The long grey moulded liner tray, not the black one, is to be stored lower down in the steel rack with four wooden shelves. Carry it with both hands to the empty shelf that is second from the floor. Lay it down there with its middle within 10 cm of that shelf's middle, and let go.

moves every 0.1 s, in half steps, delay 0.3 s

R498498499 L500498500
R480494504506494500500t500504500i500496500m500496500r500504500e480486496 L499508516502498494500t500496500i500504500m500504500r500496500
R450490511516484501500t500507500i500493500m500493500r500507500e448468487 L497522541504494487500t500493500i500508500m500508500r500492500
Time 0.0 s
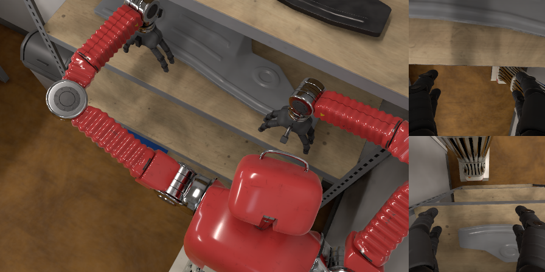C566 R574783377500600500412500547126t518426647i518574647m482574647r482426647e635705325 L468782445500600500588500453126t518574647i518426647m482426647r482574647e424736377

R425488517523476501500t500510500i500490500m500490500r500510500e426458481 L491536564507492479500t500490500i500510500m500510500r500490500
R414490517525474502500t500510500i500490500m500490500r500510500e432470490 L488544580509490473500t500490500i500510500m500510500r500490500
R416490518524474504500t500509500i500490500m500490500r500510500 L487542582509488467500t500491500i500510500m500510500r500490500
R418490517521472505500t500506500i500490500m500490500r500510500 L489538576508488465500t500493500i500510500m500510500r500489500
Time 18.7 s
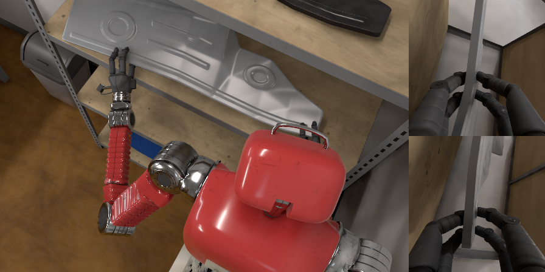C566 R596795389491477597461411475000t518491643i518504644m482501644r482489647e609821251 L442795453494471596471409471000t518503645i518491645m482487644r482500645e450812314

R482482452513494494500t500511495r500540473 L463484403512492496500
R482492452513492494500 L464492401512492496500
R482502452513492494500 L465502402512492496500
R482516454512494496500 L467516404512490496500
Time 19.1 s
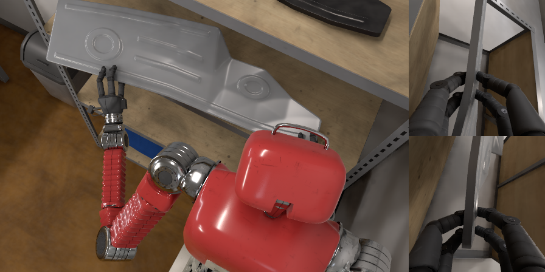C566 R592792379484469594461415465000t518491643i518504644m482501644r482489647e605818242 L434791431487464592471412462000t518503645i518491645m482487644r482500645e452805296

R483530456512494496500 L468530407512490496500e518468447
R482544460512494496500i500469478 L469546411511492497500e520478460
R484554465512494496500m500472480r500540472 L472556419511494497500
R486566468512494496500 L474568426509494497500
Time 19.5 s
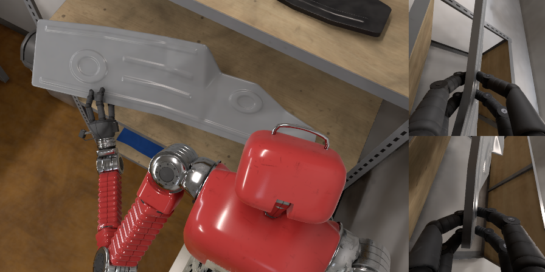C566 R588795368477463590462419456000t518490643i518503644m482502644r482489647e598814234 L427795410480457588472416453000t518503645i518491645m482487644r482500645e454796281

R486576472512494496500 L477576431509492497500m500531482
R489582477510496495500 L479580438509492497500
R490586480509496497500 L481588443509494499500
R491590482509496497500i500469479 L483590450509496499500e515536530
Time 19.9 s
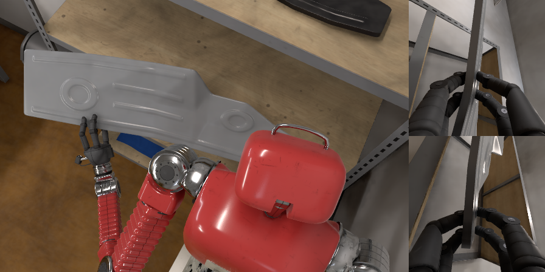C566 R584808361471456585463423448000t518490643i518503644m482502644r482489647e592813232 L421808394474451583474421445000t518503645i518491645m482487644r482500645e458795277

R491592484509498497500i500469478 L485592457507496498500
R493594489509498497500 L488596460508496496500e500540551
R492594491508498496500 L489594465507496498500e490538562
R494586494507498498500 L489586471506496500500e490538566
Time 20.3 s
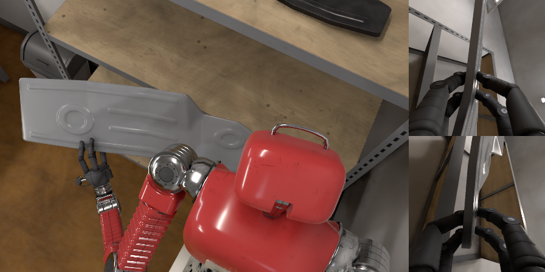C566 R582828356467452581465427442000t518490643i518503644m482502644r482489647e590816238 L418828382470446579476424439000t518503645i518491645m482487644r482500645e461801283

R495568496505498497500i500469479 L492568480504496499500e487532563
R498538499 L495538490e490518541
R500512500503502499500 Le495506515
hold
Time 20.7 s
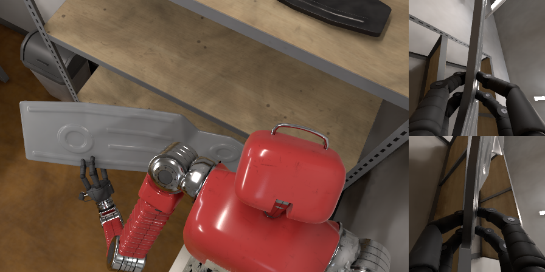C566 R580846354464448578466429438000t518490643i518503644m482502644r482489647e592821248 L415846375468443576477427435000t518503645i518491645m482487644r482500645e459809296

L500496500
hold
R502504501 L500502500e491502503
R502512501e502514501 L500510500e482506504
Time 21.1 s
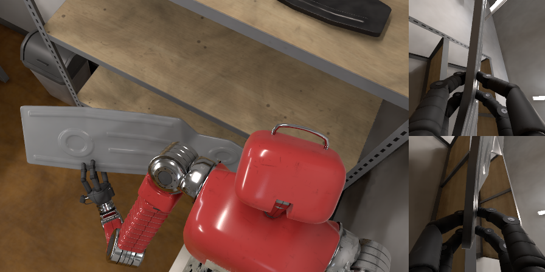C566 R580848354464448578466430437000t518490643i518503644m482502644r482489647e592821250 L415848374467443575477427435000t518503645i518491645m482487644r482500645e458809297

R500522500t500510496i500469478r500541471e504526499 L500520500e478516503
R500532500e507536498 L500530500e480528504
R502542501e508544503 L499540502e482536509
R502550501503504497500t500510495e508546507 L500548500e486542516
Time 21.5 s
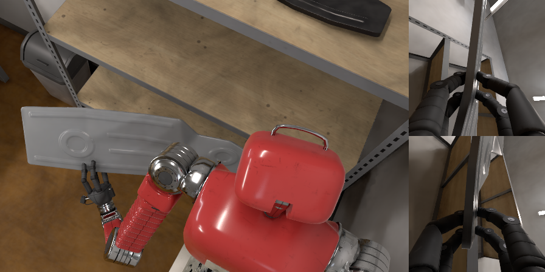C566 R580851354464448578466430437000t518490643i518503644m482502644r482489647e593824250 L415851374467443575477427435000t518503645i518491645m482487644r482500645e455811298

R501546503e506544506 L499546502r500472480e489542515
R501544503e503544503 L499544502e490542509
R500542500i500470479r500541470e502544501 L500540500e490540505
R501542498e502542501 L500538500e491538503
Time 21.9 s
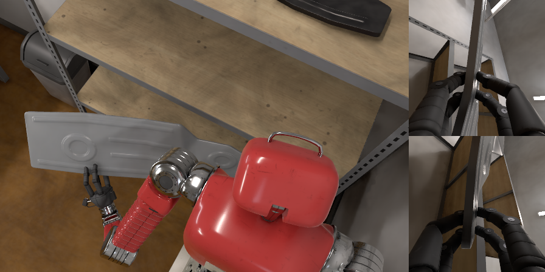C566 R580861354464448578465430437000t518490643i518504644m482501644r482489647e595833251 L415861374467443575477427435000t518503645i518491645m482487644r482500645e452820301

R500536500e501540498 L500536500e491536501
R502538501i500469478e501542498 L500538500e492538504
R502542501i500469479e500544500 L500540500e492540504
R502542501e502544501 L500540500e492540504
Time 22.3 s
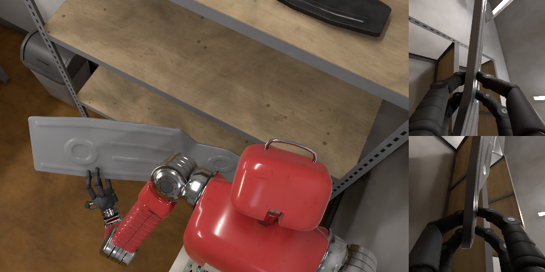C566 R580870354464448578465430437000t518491643i518504644m482501644r482489647e596842251 L415870374467443575477427435000t518503645i518491645m482487644r482500645e451828302

R500542500e502544501 L500540500e492540504
R500542500e500544500 L500540500e492542504
R500542500t500509496e500544500 L500540500e492540504
R500540500m500473480e500544500 L500538500e492540504
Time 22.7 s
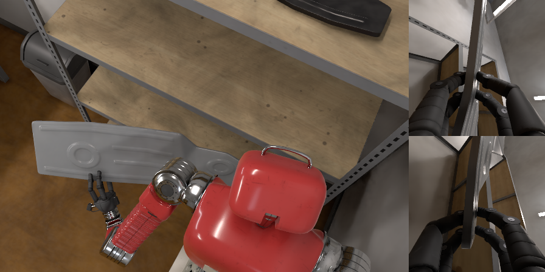C566 R580880354464448578465430437000t518490643i518504644m482502644r482489647e597852251 L415880374467443575477427435000t518503645i518491645m482487644r482500645e449837303

R502538501e501542498 L500538500e493540502
R502540501e501544498 L500538500e492540504
R500542500i500469478e502544501 L500540500e494542506
R500542500r500541469e502542501 L499540502e494540506
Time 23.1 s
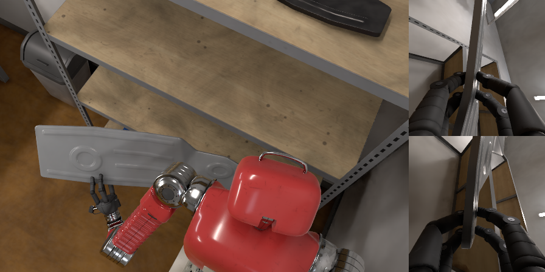C566 R580889354464448578465430437000t518490643i518503644m482502644r482489647e598861250 L415889374467443575477427435000t518503645i518491645m482487644r482500645e448846303

R502540501e502542501 L499540502e493540508
R502536501e503542499 L500536500e490536505
R502530501e503540492 L500528500e486530497
R500518500i500469479e503530492 L500516500e484520497
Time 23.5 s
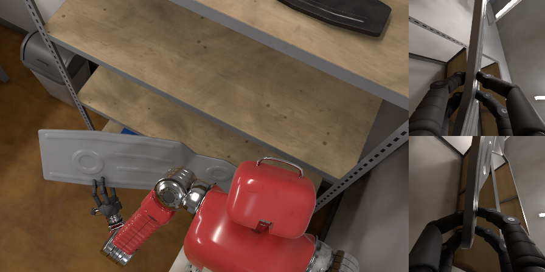C566 R580898354464448578466430437000t519490643i518503644m482502644r482489647e599870251 L415898374467443575477427435000t518503645i518491645m482487644r482500645e447854305

R500508500 L500508500e491510503
L500500500t501479487m499531481r499472480e496502507
hold
hold
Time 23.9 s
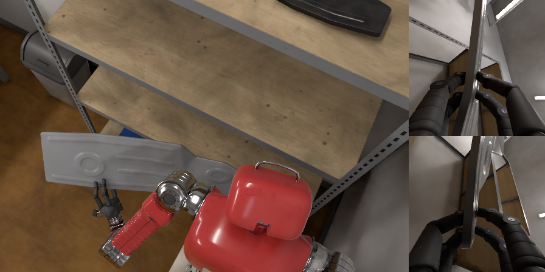C566 R580903354464448578466430437000t519490643i518503644m482502644r482489647e600876249 L415903374467443575477427435000t518503645i518491645m482487644r482500645e445859304

Ri500469478
R502498501
R512500515498506499500m500473481r500542469 L510498520496502501500
R525502534492508499500 L524502548491506501500
R534504549487510500500i500469479 L536506575485508501500
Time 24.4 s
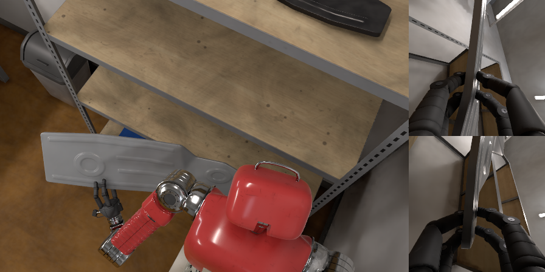C566 R580903354464448578466430437000t519490643i518503644m482502644r482489647e600876250 L415903374467443575477427435000t519503645i518491645m482487644r482500645e444859305

R540508558483510501500i500470479 L543508592480508502500
R540510558482510502500 L545508598480508504500
R540512556482512502500 L545510599480508504500
R538514555482512502500r500542468 L545510599480508504500
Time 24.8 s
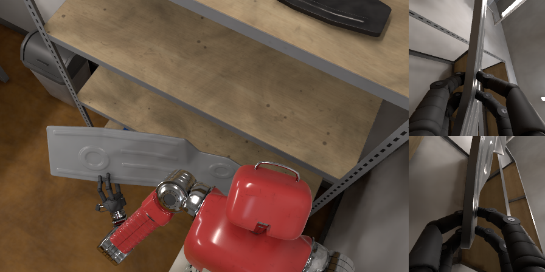C566 R585904362467454583464425444000t519490643i518504644m482501644r482489647e602877252 L421905386470449581476422442000t519503645i518491645m482487644r482500645e442859308

R537514554480512502500 L546512602480510504500
R536516550480512502500 L544514601480510504500
R533518547482512502500 L545516599479510506500
R532520544482514502500t500508497 L544518601479512506500
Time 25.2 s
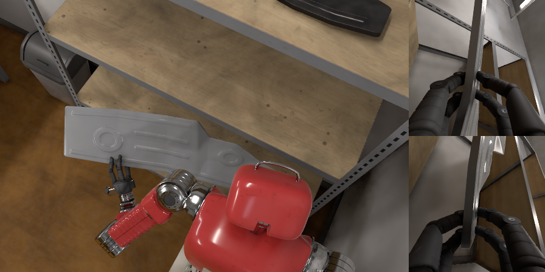C566 R594908374473465590464417457000t519490643i518504644m482502644r482489647e604878257 L430908407475460588476414455000t519503645i518491645m482487644r482500645e440860316

R529522539482514502500 L542522601480512504500e506514553
R524524535482514502500 L542524601480512504500e509514556
R521528532482516504500i500469479 L543526599479514506500e511514563
R516532527482516504500 L541528598478516508500
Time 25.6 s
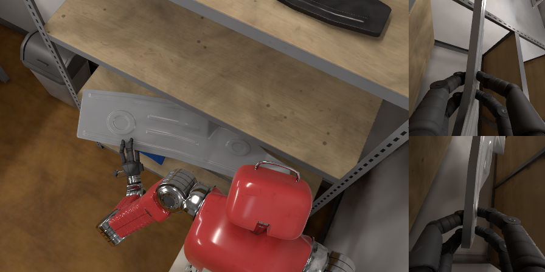C566 R600913384481478596464411472000t519490643i518504644m482501644r482489647e605879261 L440913428483472595476408469000t519503645i518491645m482487644r482500645e441863326

R511534523482516504500 L539532598481516506500
R509538518482518504500i500470479 L540536596481516506500
R504540514484518505500 L538540593480516508500
R503546511481518506500i500469479 L537544591478516509500
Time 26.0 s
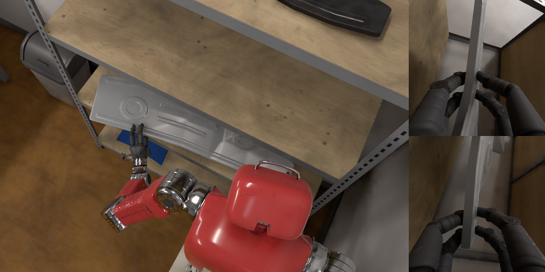C566 R605920391490491599467406488000t519490643i518503644m482501644r482489647e602880264 L449920449493486599479404485000t519503645i518491645m482487644r482500645e444866341

R502548513478516508500i500470479 L540544589475514511500
R503548516476514509500i500470480 L538546582473514512500
R503552516473514512500i500470479r500542467 L537550578470514515500
R501546515473512512500 L528546560470510515500
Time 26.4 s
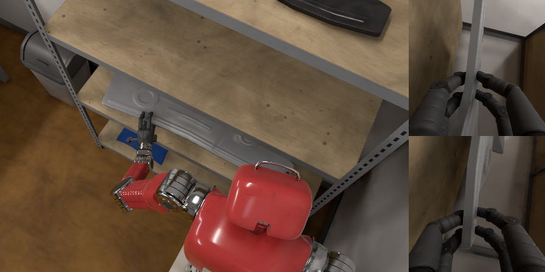C566 R606930394501505600474404506000t519490643i518503644m482501644r482489647e596880268 L457930468504500600484401500000t519503645i518491645m482487644r482500645e452867359

R503538511475508513500 L521538543472506514500
R503532509477506511500 L514530526477504513500
R504526508480504508500 L509524516479502512500t500479487r500473481
R504516506486502504500t500509496i500470479 L504516508485502508500
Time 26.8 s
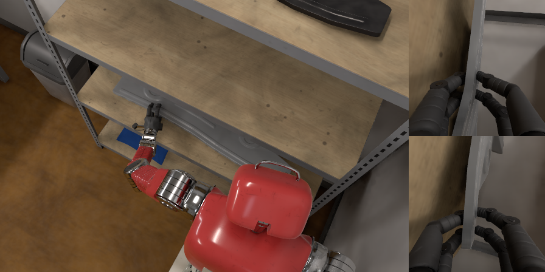C566 R607942398507525596485405526000t519490643i518503644m482501644r482489647e595881273 L464942483511521597496402522000t519503645i518491645m482487644r482500645e461865375

Rt500511495i500471480 L501506503492502504500i500537476r500471480
Ri500472481
hold
L501496498500500500500
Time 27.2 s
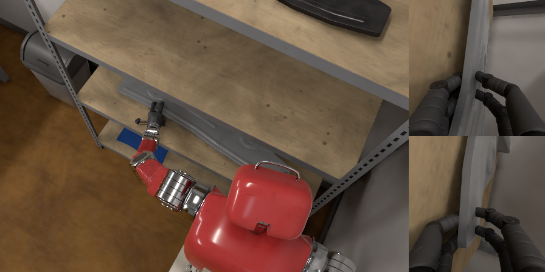C566 R607947399507537593492407537000t518488644i518502643m482502644r482490646e598881275 L466946486510533594502406533000t519502644i518490646m482488644r482501645e463864378

hold
L500496500
hold
hold
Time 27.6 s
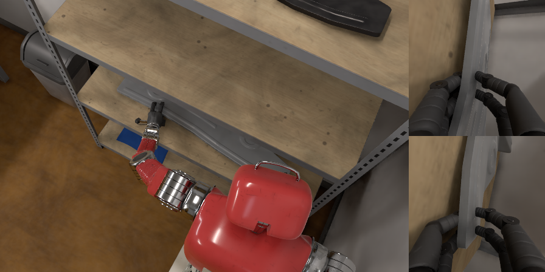C566 R607947399507537593492408537000t518488644i518502643m482502644r482490646e597881275 L466947486510533594502406533000t519502644i518490646m482488644r482501645e463864378

hold
R500500500492498504500t500507497i500482490m500482490r500528483 L499502502493500502500t500488493i500525487m500520490r500481489
R500500500488498504500t500501500i500497499m500497499r500505498 L499502502486500504500t500498499i500505499m500504499r500496499
R500500500485500506500t500500499i500501500m500499500r500499500 L498500499484500503500t500501500i500500501m500499500r500501500
R500498500485500506500t500501499m500499500 L498498499486500504500i500500499
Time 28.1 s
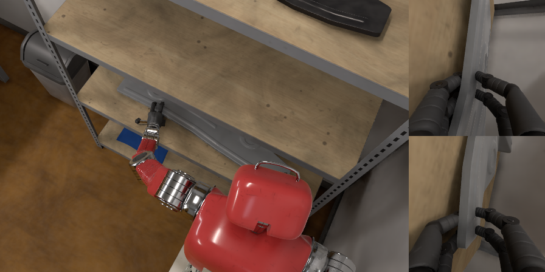C566 R607947399506538592493408538000t518488644i518502643m482503644r482490646e599881275 L466947486510534593502406534000t519502644i518489646m482488644r482501645e463864378

R500498500487500506500t500502499m500499500r500499500 L499498502486500504500t500500499i500500499m500500499
R500500500487500506500t500502499i500501500m500499500r500499500 L500500500485500501500t500501500r500501500
R500500500487500506500t500500499i500503500m500502500r500496500 L500500500485500501500t500504500i500498499m500498499r500503500
R500498500487500506500t500494499i500514501m500511500r500490500 L500500500485500501500t500512501i500493499m500492500r500512500
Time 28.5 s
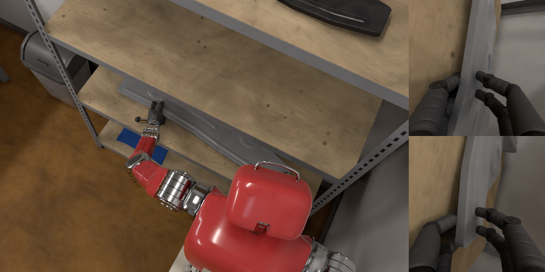C566 R607947399505546589496411546005t518483646i518504644m482506645r482489646e602881274 L466947486509544590504410543001t519504645i518487647m482484645r482504645e459864375

R500498500487500508500t500489500i500523502m500520500r500487500 L501498503485500501500t500518501i500489499m500487501r500520500
R498498499489500507500t500485500i500522502m500525500r500487500 L498498499487500502500t500518501i500487500m500482501r500524500
R494496485t500489501i500513502m500514501 L491498484491500501500t500513501i500489500m500485501r500516501
R490496467497500501500t500497501i500504501m500505501 L484498467t500506501i500494501m500493501r500507501
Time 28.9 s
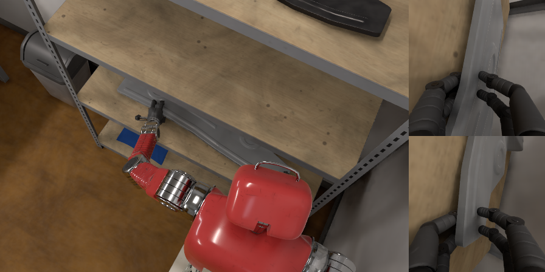C566 R607948399503553585500415553023t518476645i518516645m482516645r482481646e606881275 L466948487509553585505415552018t519515645i518481646m482477645r482514645e458864373

R484498453t500503501m500498501 L477498454i500499501m500495501r500501501
R482496446 L474498447i500501500m500495501
R484488440t500503500 L470490439i500501500r500499500
R483478431t500502500 L467480430m500495501
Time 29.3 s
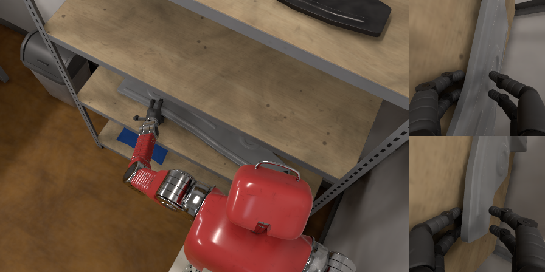C566 R606948394502556583501417556045t518467646i518528647m482530646r482473646e606881272 L464948482509556582505417556041t519528647i518471647m482467646r482529646e458867368

R483466425t500502500 L464466425m500498500
R482460420 L461460421m500502500
R484462427 L463462428m500504499
R487470443 L470468444m500504500
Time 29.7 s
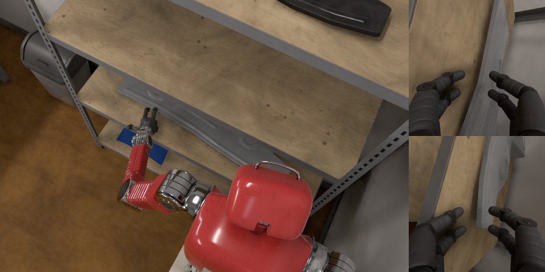C566 R602944379502556583501417556041t518471647i518528647m482528646r482472646e602878255 L456944467509556582506417556040t519528647i518472647m482462647r482528647e452870348

R494482468 L485482470m500504500
Lm500504500
hold
L500498500m500503500
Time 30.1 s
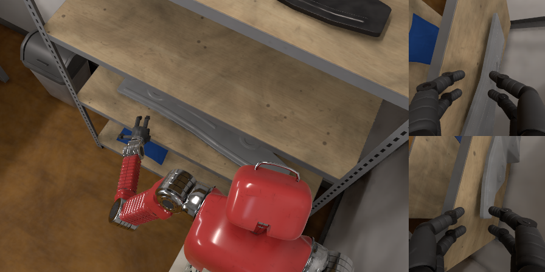C566 R599938366502556583501417556040t518472647i518528647m482528646r482472646e600873242 L450938455509556582505417556040t519528647i518472647m482466647r482528647e447868334

Lm500503500
Lm500503500
hold
hold
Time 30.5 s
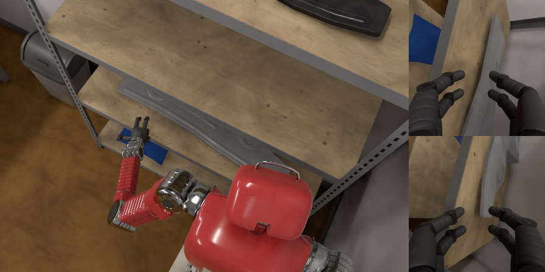C566 R599938366502556583501417556040t518472647i518528647m482528646r482472646e600873242 L450938455509556582505417556040t519528647i518472647m482470647r482528647e447868333

hold
hold
hold
hold
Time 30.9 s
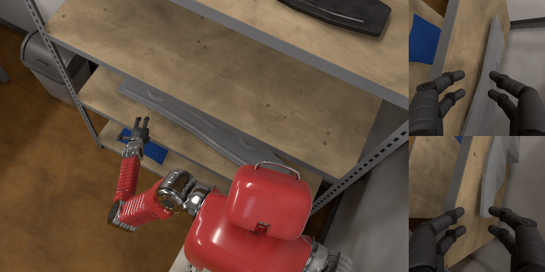C566 R599938366502556583501417556040t518472647i518528647m482528646r482472646e600873242 L450938455509556582505417556040t519528647i518472647m482472647r482528647e447868333

hold
hold
hold
hold
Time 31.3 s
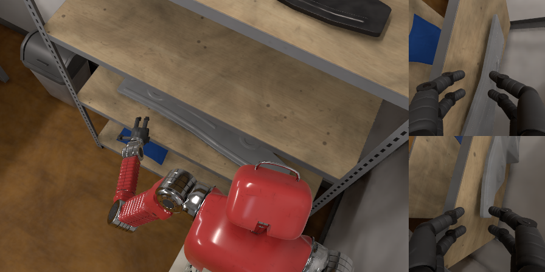C566 R599938366502556583501417556040t518472647i518528647m482528646r482472646e600873242 L450938455509556582505417556040t519528647i518472647m482472647r482528647e447868333

done
